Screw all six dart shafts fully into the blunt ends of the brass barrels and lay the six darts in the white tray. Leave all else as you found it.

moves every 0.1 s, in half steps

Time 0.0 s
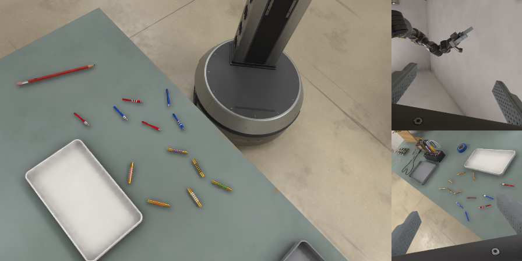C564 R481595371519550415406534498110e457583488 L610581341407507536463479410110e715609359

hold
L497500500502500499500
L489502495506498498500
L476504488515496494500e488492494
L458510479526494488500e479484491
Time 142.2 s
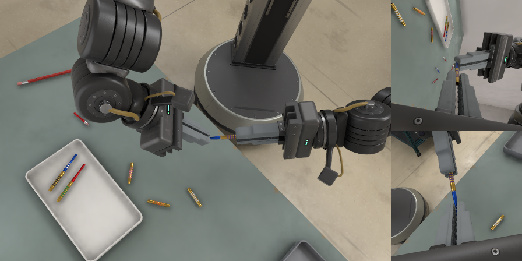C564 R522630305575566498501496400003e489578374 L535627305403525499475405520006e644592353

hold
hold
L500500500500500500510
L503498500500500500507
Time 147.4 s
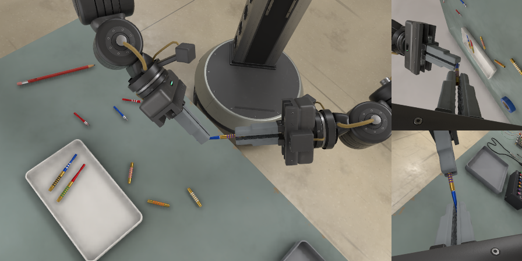C564 R522631305571551453487443419003e459597402 L535627305403525498519568429006e651607350

R502498499529494499500 L501498502377532498500
R503500500529494499500 L501500502380532498500
R502498499527494500500 L500500500380532498500
R500500500527492500500 L501500502380534498500
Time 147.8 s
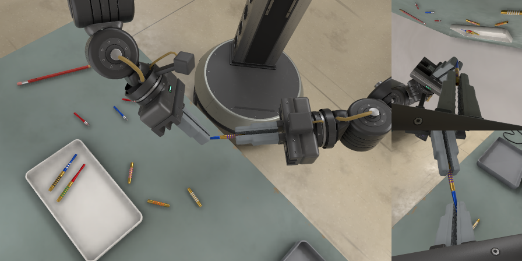C564 R522631305573559467491459409003e464592395 L535627305403525498501493400006e651601350

R501500502527492500500 L501500502380532498500
R501500502527494500500 L501500502380532498500
R501500502527494500500 L500500500380532498500
R500500500527494500500 L502500499380532498500
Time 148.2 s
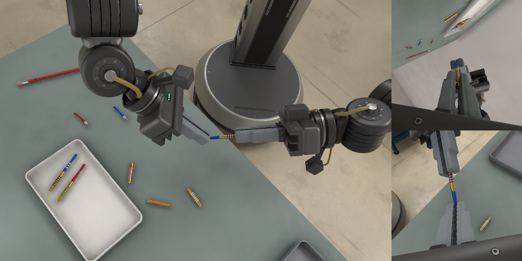C564 R522631305575564481496477403003e473586386 L535627305403525498481424438006e649596351

R500500500527492500500 L502500499380532498500
R503500500527492500500 L502500499380532498500
R503498500526494501500 L502498499387530498500
R501498502518496501500 L500498500423520499500
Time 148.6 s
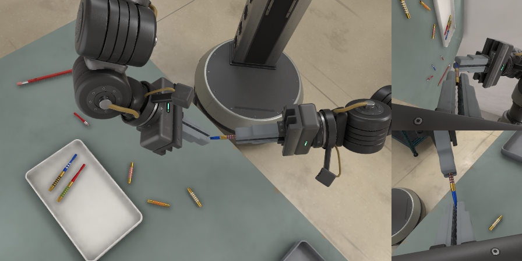C564 R522630305575566496500494400003e486579375 L535627305403526498474404513006e645593352

hold
hold
hold
L500500500500500500510
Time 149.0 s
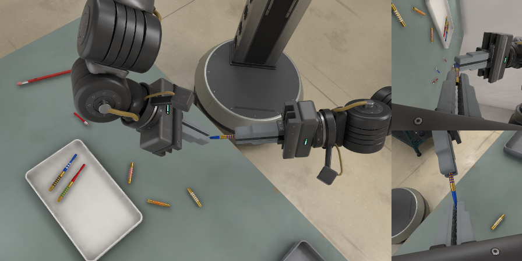C564 R522630305575566498501496400003e490578373 L535627305403525498475405520006e644592353

L502500499500500500507
hold
hold
R500500500494502499500e479502518 L498500501526494501500
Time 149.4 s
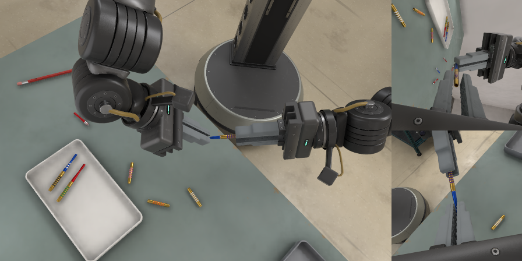C564 R522631305575566498501496400003e490578373 L535627305403525498475405519013e644592353

R500500500484504499500e445510540 L500500503567482501500
R500500500476506500500 L501498502603472502500
R498498501470508500500 L501496502620470502500
R500496500470508500500 L501498502620470502500
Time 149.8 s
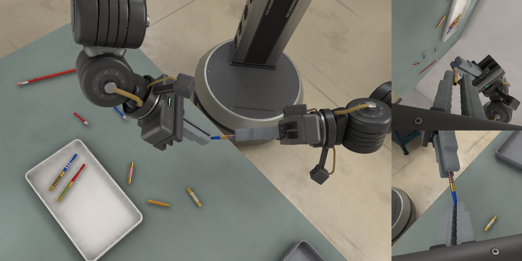C564 R522631305574565485497480402003e478581382 L535627305403525499479415452013e647595351

R499498498472508498500 L502500499622468501500
R499498498472508498500 L500500500620468502500
R500498500472508498500 L500500500622468501500
R500498500472508498500 L500500500622468501500e509522499
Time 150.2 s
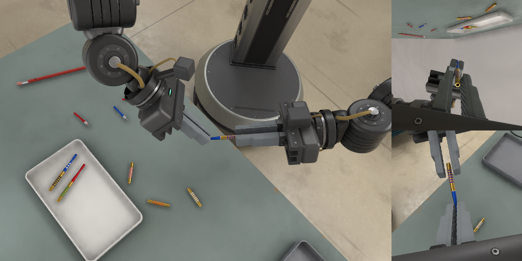C564 R522630305574560469492462408003e467588391 L535627305403525499496477403013e650600350

R500498500473506500500 L500498500620468502500
R500500500473506500500 L501500502620468502500
R500498500473506500500 L501500502620470502500
R500500500472508498500 L500498500620470502500
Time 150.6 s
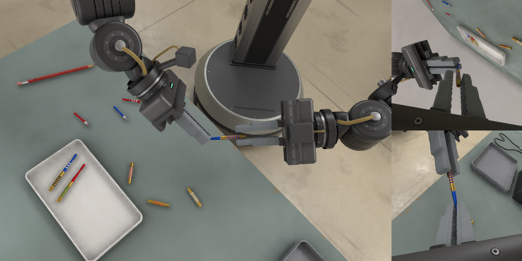C564 R522630304572553456488446417003e461594399 L535627305403525499515555418013e651604350

R500498500472508498500 L500500500620468502500
R500500500472508498500 L500500500620468502500
R501498502473506500500 L501500502619470500500
R501500502473506500500 L500498500622470501500
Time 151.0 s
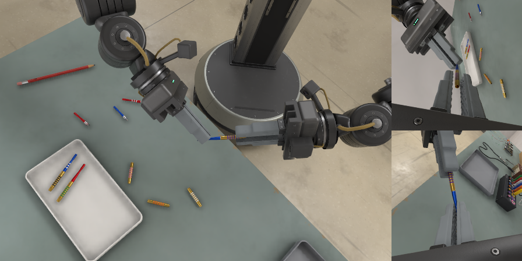C564 R522630304570544443484432429003e457599406 L535627305403525498525596487013e650610351

R500498500472506498500 L500498500622470501500
R498500501472508498500 L500500500620468502500
R500498500472508498500 L501500502620468502500
R500498500473508500500 L500500500622468501500
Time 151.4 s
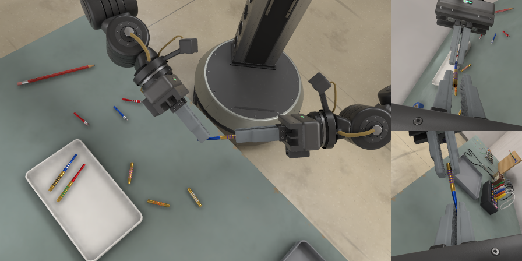C564 R522630304567533434481421442003e454603411 L535627305403525498519580556013e647615352

R500498500473506500500 L500498500622470501500
R500500500472506498500 L498500501622470501500
R500500500472506498500 L500500500620470502500
R501500502477506499500 L501500502596476502500
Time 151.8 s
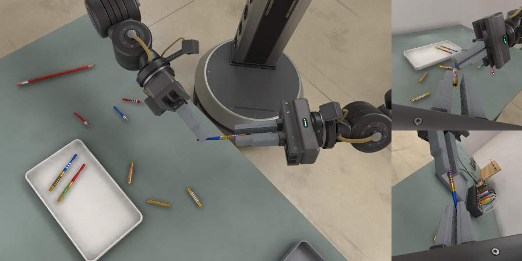C564 R522630304564518425478411460003e453608414 L534627305403525498499504600013e642617354

L503500500553486501500
L501500502517496500500
L500498500
L500498500499500498487
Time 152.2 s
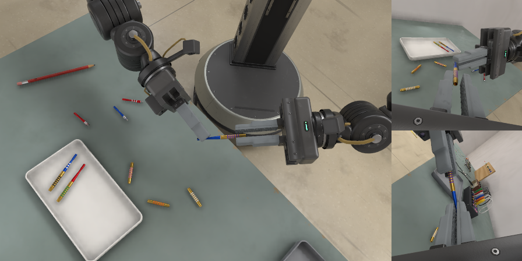C564 R522630304563516424478410463003e453609415 L535627305403525499496489599013e641618354

hold
hold
hold
hold
hold
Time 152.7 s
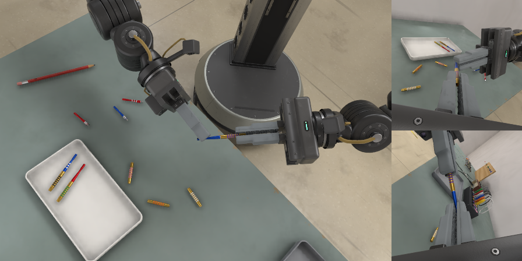C564 R522630305563516424478410463003e453609415 L535627305403526498495490599005e641618354

R500500497504500499500 L501500502476508500500
R502500499514496499500 L501500502433518499500
R502500499523494501500 L501498502396528499500
R502498499528494502500e505470486 L501498502381532500500
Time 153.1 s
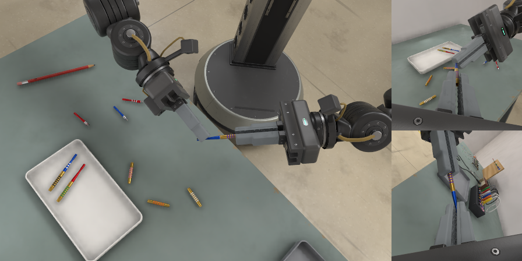C564 R522630304565523428479414453003e453607414 L535627305403525498507536593005e643617354

R502498499530494500500 L501498502378534499500
R500500500529494499500 L500500503377532498500
R500500500527494500500 L500500503379532497500
R502500499527494500500 L501500502379532497500e523470491
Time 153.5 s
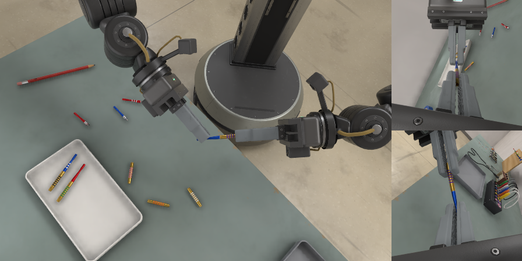C564 R522630304568537437482425437003e455602410 L534627305403525498523591534006e647614352

R502498499527494500500 L501498502380532498500
R503500500527494500500 L501500502380532498500
R503500500527494500500 L501500502380532498500
R502500499527494500500 L501498502380532498500
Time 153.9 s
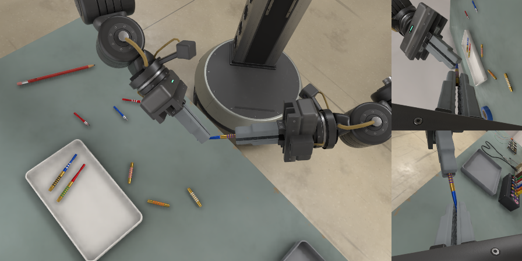C564 R522630305571548448486438423003e457598405 L535627305403525498523585453006e650609351

R502500499527492500500 L501500502380532498500
R502500499527492500500 L500500500380532498500
R502500499527494500500 L500498500380532498500
R501500502527494500500 L501500502380532498500
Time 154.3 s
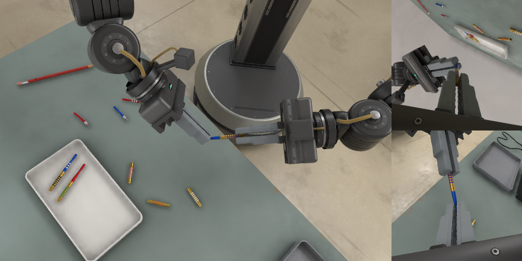C564 R522630304573556461490453412003e462593398 L535627305403525498508524403006e651603350

R501500502527494500500 L501500502380532498500
R500500500527494500500 L501500502378534499500
R502500499527494500500 L500500500380532498500
R502500499527492500500 L500500500380532498500
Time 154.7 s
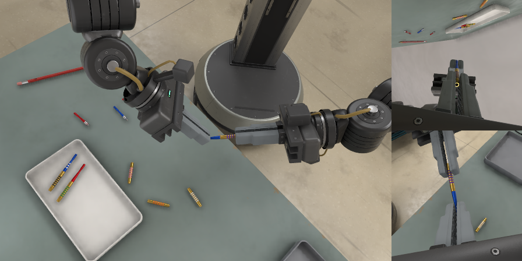C564 R522631305574562475494470405003e469587390 L535627305403525498488446416006e650598351

R501500502528492502500 L501498502380532498500
R501500502528492502500 L501498502378534499500
R501500502528494502500 L500498500378532499500
R502502499527494500500 L500500500380532498500
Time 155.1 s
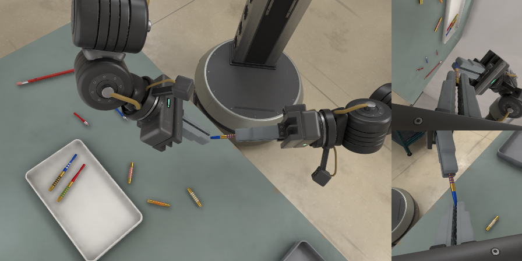C564 R522630305575566491499488401003e480580380 L535627305403525498476404485006e647594352

R502500499520494500500 L500498500404524498500
R503500500513496501500 L500498500446514500500
hold
hold
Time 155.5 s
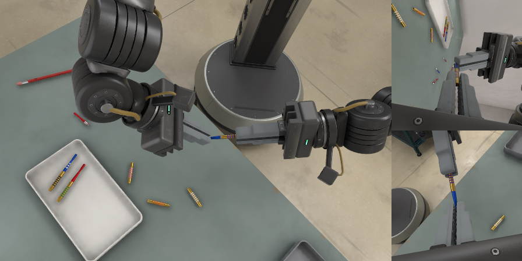C564 R522630305575566498501496400003e489577374 L535627305403525498475405520006e644592352

hold
L500500500500500500510
hold
hold
hold
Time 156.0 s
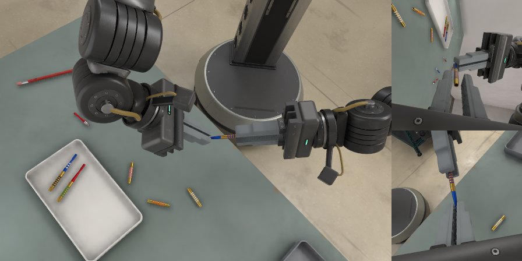C564 R522631305575566498501496400003e489578374 L535627305403525498475405520016e644592353

R486502501500502500500
R463508500501506502500
R439514495504522505500
R427520488507544510500
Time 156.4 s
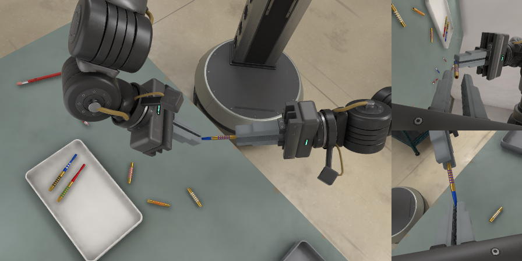C564 R517632304574567495496497400003e488578375 L535627305403525498475405520016e644592353

R423520486511562515500
R428516486515570517500
R434510484516572515500 L500500503523494501500
R437508481515574514500 L503500500560484501500
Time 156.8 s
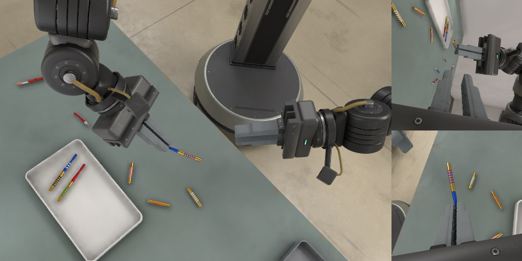C564 R502635302560575472454503411003e474583385 L534627305403525498475405517016e644592352

R439510480514574512500 L502500499593476502500
R440508482514572509500 L502498499604474501500
R440508482515574507500 L500498500607472501500
R441506481512574506500 L501500502604472501500
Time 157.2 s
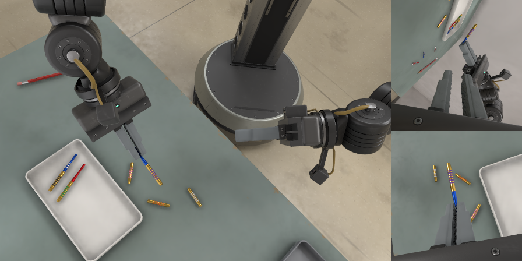C564 R490637298536582456417507444003e469585390 L535627305403525498479415451016e648595351

R441506481509574506500 L501500502606472502500
R440506482506574505500 L501500502606472502500
R438510483505576504500 L502500499607472501500
R437514481504576505500 L502498499607474501500
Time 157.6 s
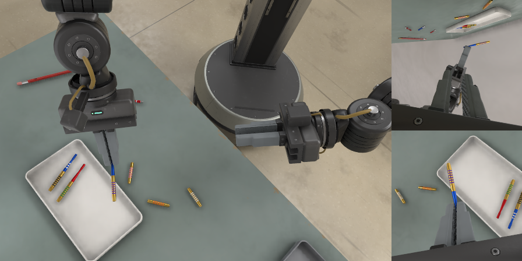C564 R479639294509585449401506491003e469586390 L535627305403525498494469405016e651600350

R438524483500574507500 L500498500607474501500e503516498
R439538485500574510500 L500500500607472501500
R453552490501562509500 L500500500606472500500
R474558494502540506500 L500500500604472501500
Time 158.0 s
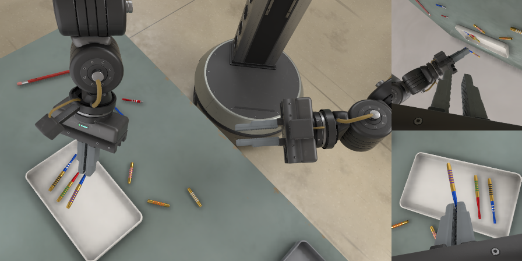C564 R468644291484585451406502534003e473588385 L535627305403525499509531405016e651603350

R490550500500520503500 L502500499584478500500
R497528502 L500500500547488500500
L500498503
hold
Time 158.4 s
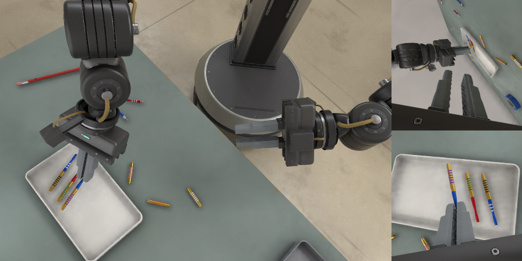C564 R466652291476585453411500546003e474592383 L535627305403525499519571432016e651606350

hold
L500500500500500500500
L500500500
hold
R500504500
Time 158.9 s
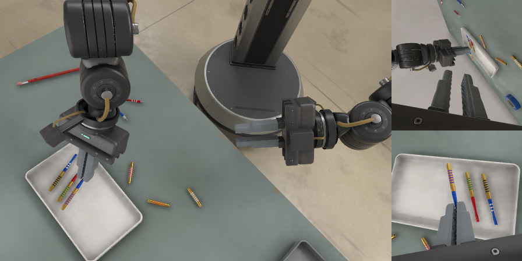C564 R466652291476585453411500546003e474592383 L535627305403525499519571432016e651606350

R502514499
R500522500
R500526500
R498524501
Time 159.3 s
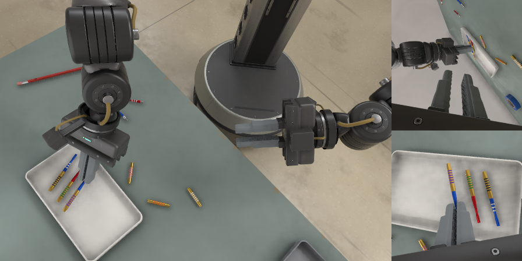C564 R466655291476585453411500546003e474593383 L535627305403525499519571432016e651606350

R500520500
R500514500
hold
R501504502501500502513
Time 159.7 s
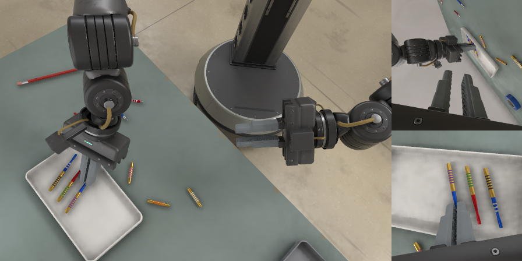C564 R466658291476585453411500546003e473595383 L535627305403525499519570432016e651606350

hold
hold
hold
hold
hold
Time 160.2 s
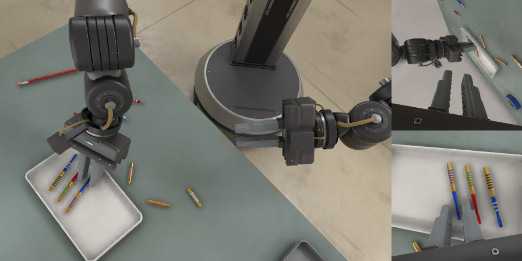C564 R466659291476585454411499546016e474595383 L535627305403525499519570432016e651606350

R502474499499498498500 L500500500540490501500
R504448499497492500500 L500498500580478501500
R524424500488476501500 L501500502604472501500
R550422504480458502500 L501498502607472501500
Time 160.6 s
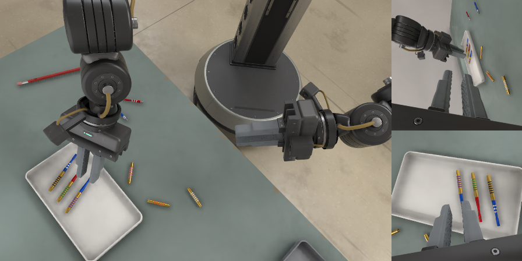C564 R469649291480583448407501537016e472592385 L535627305403525498525594478016e650609351

R576442506475446503500e448496568 L501498502606474502500
R593468509474438502500e451508565 L498500501607472501500
R603492509477434499500 L500500500606472500500
R605504512480432497500 L502500499606474500500
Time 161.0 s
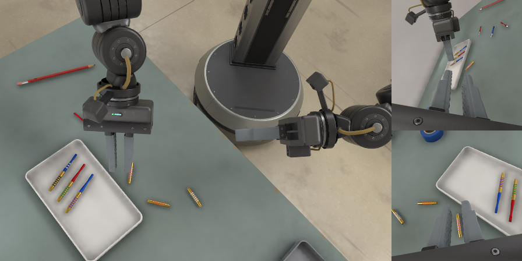C564 R486643293504573432400503497016e463593397 L535627305403525498521585549016e648613352

R608512513486430498500 L500498500607474501500
R610518512490430500500 L500502500607472501500
R608530503494434502500 L498500501607472501500
R602540495498442504500 L502500499604472501500
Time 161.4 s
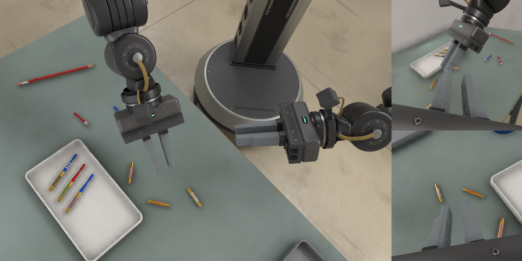C564 R504646294531569435409501459016e462597398 L535627305403525498508538592016e644616353

R578546481500460503500 L502500499604474501500
R550542474500478500500 L500500500600474502500
R520528480 L500500500567484501500
L500500503530494500500
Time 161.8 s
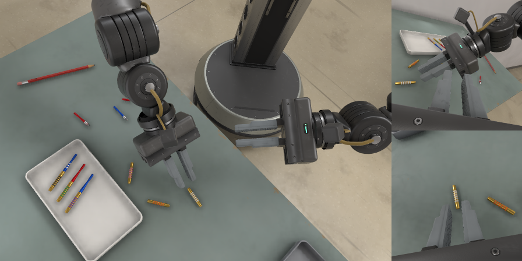C564 R515654290542570442418500442016e467600391 L535628305403525499492475597016e640618355

hold
R501498502
hold
hold
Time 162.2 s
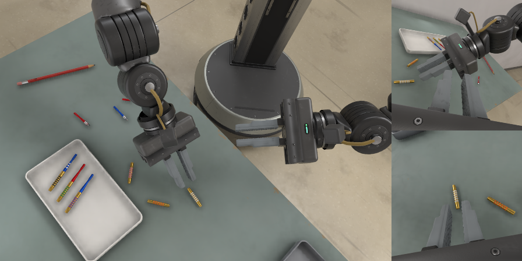C564 R515654290542569441418500442016e467600391 L535627305403525499492474596016e640617355

R507508493
R512516486 L500498500
R517522483
R514522482
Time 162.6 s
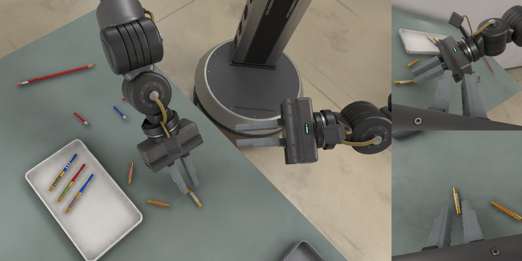C564 R517657288542570441418500442016e469602388 L535627305403525499492475596016e640617355

R512516486498500501500
R507512490
R504506495
R502504496500500500484
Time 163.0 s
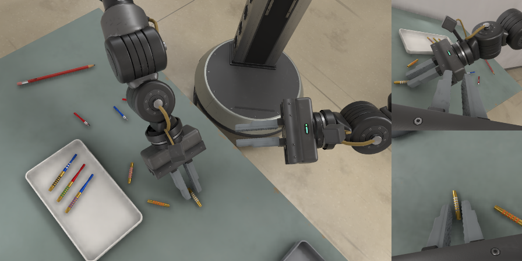C564 R519659286541569441418500442016e470603386 L535627305403525499492475596016e640617355

hold
hold
hold
hold
hold
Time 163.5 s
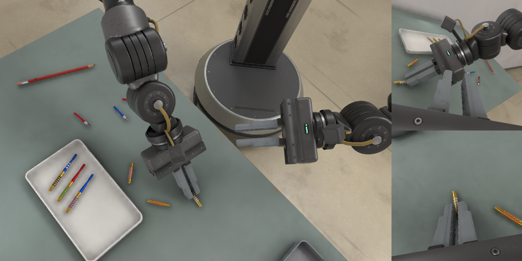C564 R519659286541569441418500442006e471603386 L535627305403525499492475596016e640617355

R501472502497496500500 L500500500526492501500
R501442502492490499500 L500500500552486500500
R502416503476474498500e479470525 L501500502567482501500
R501410512462458495500e473484537 L501496502570482501500
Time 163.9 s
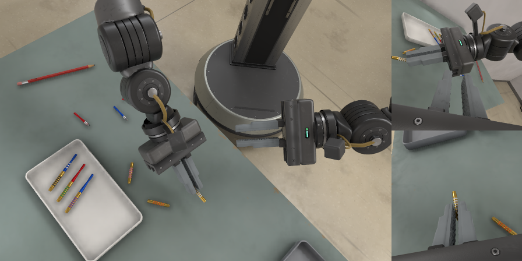C564 R519648286549563440425494434006e469600388 L535627305403525498484445582016e638618355

R493418525454446494500 L501500502570482501500
R487428537452440495500 L498500501564484500500
R479446552451438501500 L498502501544490500500
R480458564454438504500
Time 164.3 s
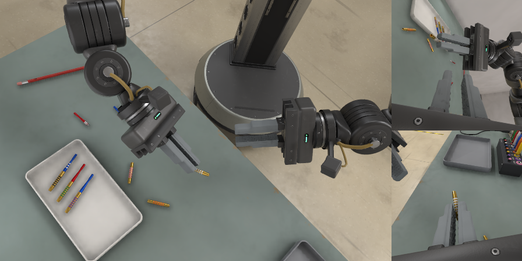C564 R516635294572544446455471416006e463600396 L534627305403525499478419555016e636618356

R496464572455440510500
R519464570459442512500
R544470547470460510500
R555480522485478506500
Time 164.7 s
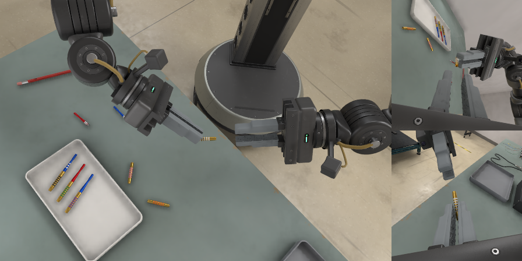C564 R520629305584538462485448416006e460598401 L535627305403525499478419555016e636617356

R544488505494490502500
hold
hold
hold
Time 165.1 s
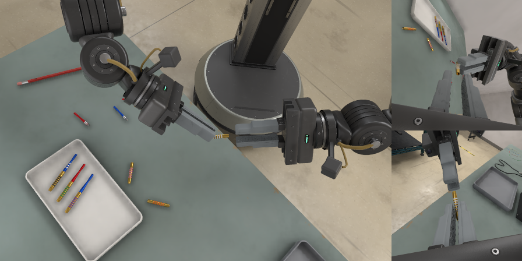C564 R524628306585538464488447416006e461597399 L535627305403525499478419555016e636617356

hold
R510498500
R519496499500502500500
R527496500
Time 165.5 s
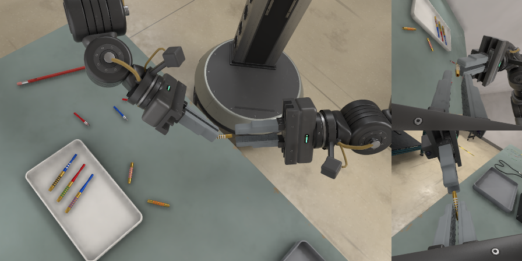C564 R526628305585538463488447416006e461597399 L535627305403525499478419555016e636617356

R527496500
R526496501
R520494500502500499500
R516496501
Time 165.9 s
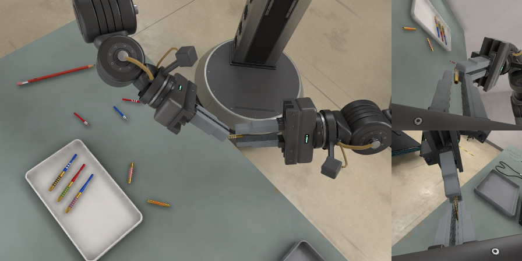C564 R531627305585538463487447416006e461597398 L535627305403525499478419555016e636617356

R510498500
hold
hold
L500498500500498500484
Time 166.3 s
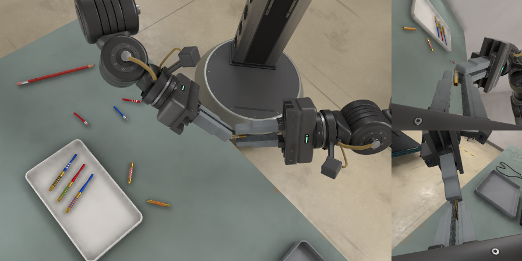C564 R532627305585538463487447416006e462597398 L535627305403525499478419555016e636617356

hold
hold
hold
hold
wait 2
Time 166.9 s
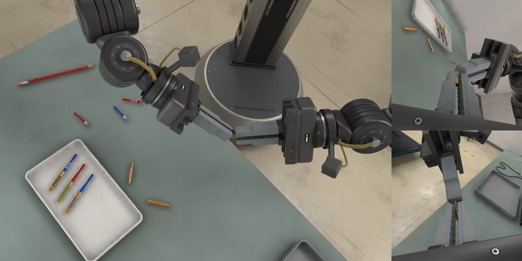C564 R532627306585538463487447416006e462597398 L535627305403525498478419555006e637619356

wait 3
L501498502
hold
hold
R502500499500500500510
hold
hold
L501498502
